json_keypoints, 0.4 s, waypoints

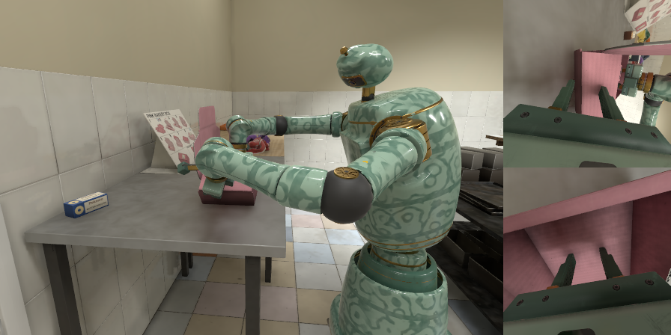R 588 -38 816, 2 8 -100, -100 -1 -2, 45. L 604 179 877, 15 -79 -59, -19 -61 77, 46. Base. Camera 429 941 1131, 10 -96 -25, -99 -10 0
{"right": {"points": [584.8, -47.0, 935.4, 620.2, -37.3, 816.6, 554.9, -37.8, 815.0]}, "left": {"points": [586.0, 274.6, 947.9, 597.7, 159.2, 902.6, 610.4, 199.6, 851.5]}, "base": [0.0, 0.0, 0.000]}

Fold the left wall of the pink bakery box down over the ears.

{"right": {"points": [583.0, -47.6, 921.3, 619.9, -37.7, 802.8, 553.9, -38.4, 800.6]}, "left": {"points": [563.1, 202.0, 977.8, 594.8, 107.2, 903.5, 609.1, 162.2, 869.1]}, "base": [0.1, 0.1, 0.000]}
